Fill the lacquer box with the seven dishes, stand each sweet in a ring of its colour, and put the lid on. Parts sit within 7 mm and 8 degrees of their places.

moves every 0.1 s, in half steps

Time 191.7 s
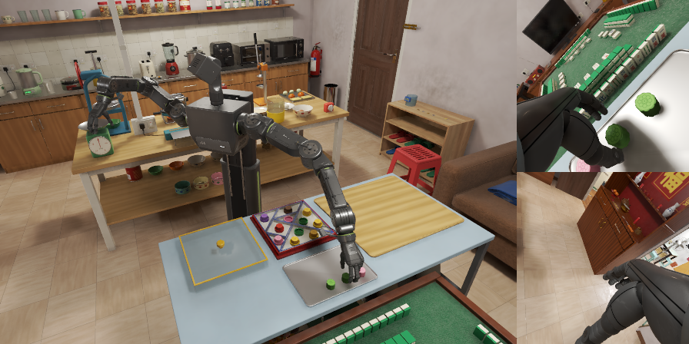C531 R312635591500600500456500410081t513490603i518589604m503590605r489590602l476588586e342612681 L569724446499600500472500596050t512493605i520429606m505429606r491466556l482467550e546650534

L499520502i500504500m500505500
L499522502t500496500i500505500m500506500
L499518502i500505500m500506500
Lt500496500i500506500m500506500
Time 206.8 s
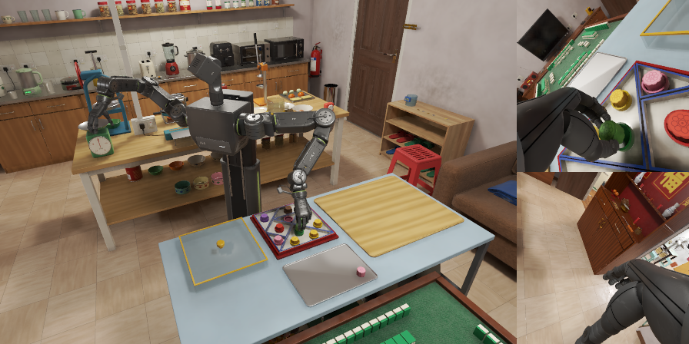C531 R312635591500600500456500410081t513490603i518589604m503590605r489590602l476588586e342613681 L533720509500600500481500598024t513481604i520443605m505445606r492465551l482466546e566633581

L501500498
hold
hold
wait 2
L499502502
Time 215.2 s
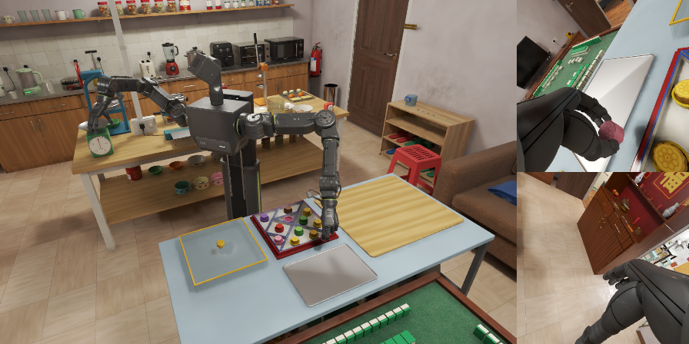C531 R312635591500600500456500410081t513490603i518589604m503590605r489590602l476588586e342613681 L555716491501600500514500599024t513481604i520445606m506444605r491465550l482466545e566632575

L427500596502554501500
L427500596501554503500
L428500594502554501500
L427500593501554503500
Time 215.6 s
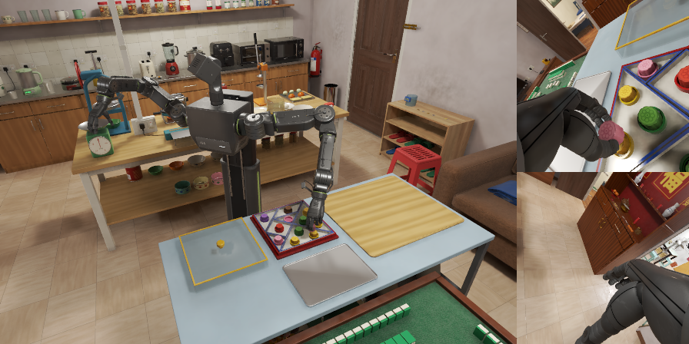C531 R312635591500600500456500410081t513490603i518589604m503590605r489590602l476588586e342613681 L544716505500600500541500591024t513481604i520445606m506444605r491465550l482466545e566631585

L427500593502556501500
L427500593501556503500
L428500591502554501500
L434504586502550501500
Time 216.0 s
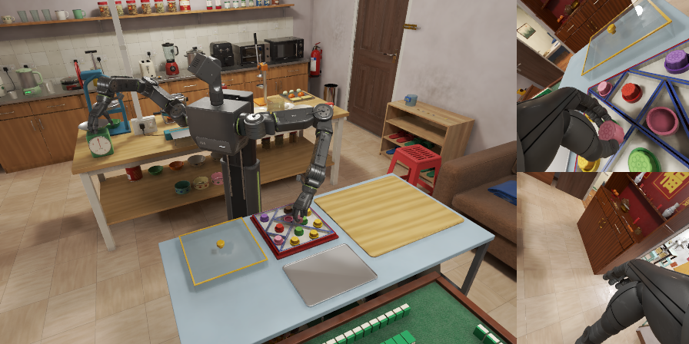C531 R312635591500600500456500410081t513490603i518589604m503590605r489590602l476588586e342613681 L532716519500600500566500575024t513481604i520445606m506444605r491465550l482466545e566632595

L442508577502544501500
L456514558502534501500
L472520537501522503500e499518513
L485518519
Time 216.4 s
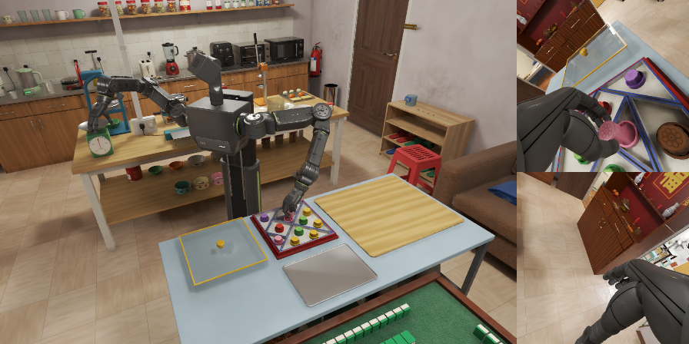C531 R312635592500600500456500410081t513490603i518589604m503590605r489590602l476588586e342613681 L524718530500600500580500560024t513481604i520445606m506444605r491465550l482466545e565633599

L495516508
hold
L500504500
hold
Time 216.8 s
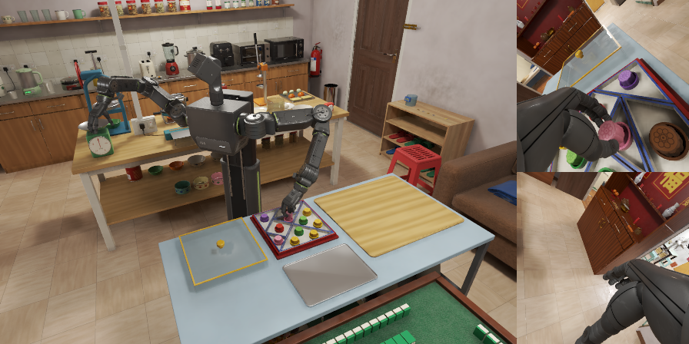C531 R312635591500600500456500410081t513490603i518589604m503590605r489590602l476588586e342613681 L524720531499600500581500559024t513481604i520445606m506444605r491465550l482466545e565635600

hold
hold
hold
L501502498
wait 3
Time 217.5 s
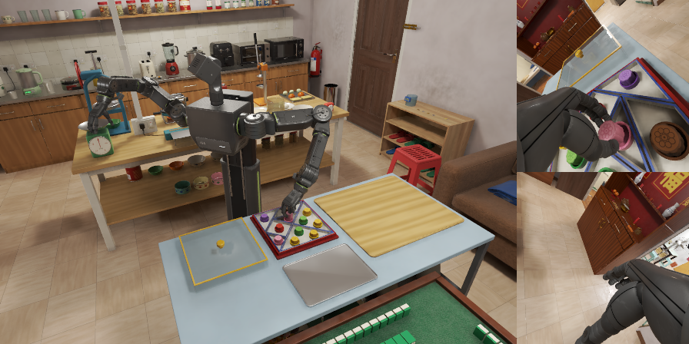C531 R312635591500600500456500410081t513490603i518589604m503590605r489590602l476588586e342613681 L524720530499600500581500559024t513481604i520445606m506444605r491465550l482466545e565635599

hold
L497500498
hold
L494502498
L496506500
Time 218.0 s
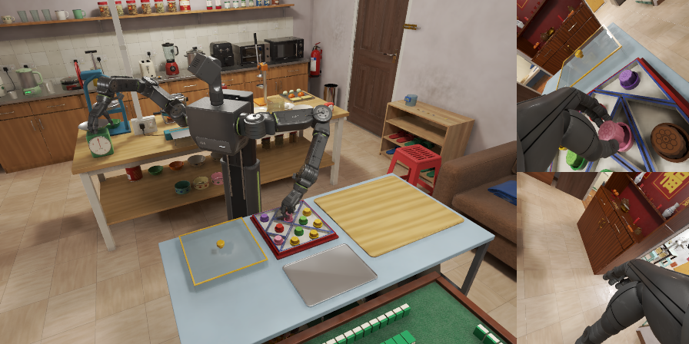C531 R312635591500600500456500410081t513490603i518589604m503590605r489590602l476588586e342613681 L523721530500600500581500559024t513481604i520445606m506444605r491465550l482466545e565635599

L497512501
L500520500
L500524500
L500524500
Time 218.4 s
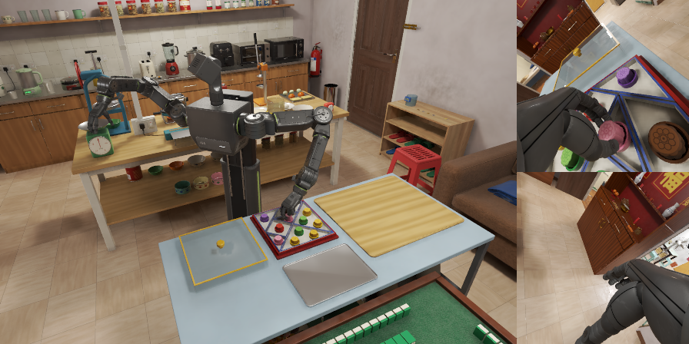C531 R312635591500600500456500410081t513490603i518589604m503590605r489590602l476588586e342613681 L523723530499600500581501559024t513481604i520445606m506444605r491465550l482466545e565636597

hold
L500508500
hold
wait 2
Lt500497500i500502500m500501500
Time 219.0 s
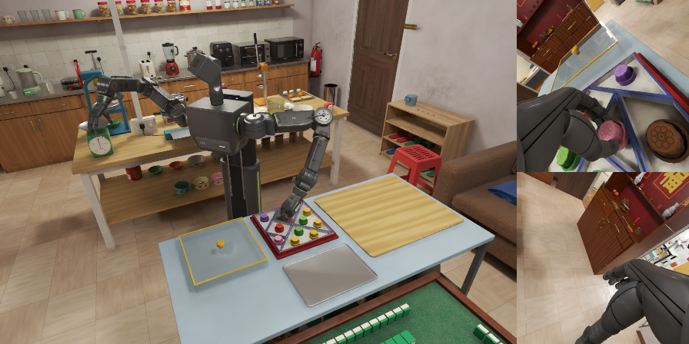C531 R312635591500600500456500410081t513490603i518589604m503590605r489590602l476588586e342613681 L523725530499600500581500559024t513481604i520445606m506444605r491465550l482466545e566637596

L500498500t499500500i500501500m500501500
Lt500501500i500499500m500499500
Lt500501500i500498500m500498500
L500494500t501502500i500497500m500497500
